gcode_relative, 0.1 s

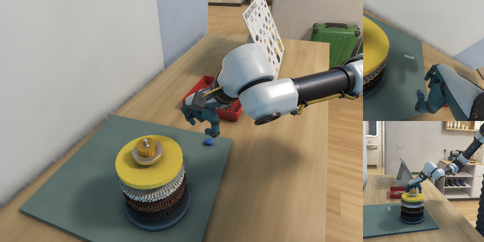R 382 -513 869, -1 0 -100, 46 -89 0, 23, tips 16 20 106, 17 73 108, 6 43 74, -10 40 66, -21 39 60. Base. Camera 513 -91 1250, -15 -77 -62, -97 24 -6

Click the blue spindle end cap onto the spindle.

G91 G1 X-10.4 Y-7.3 Z-14.3 A0.1 B-0.4 C3.0 S23.3
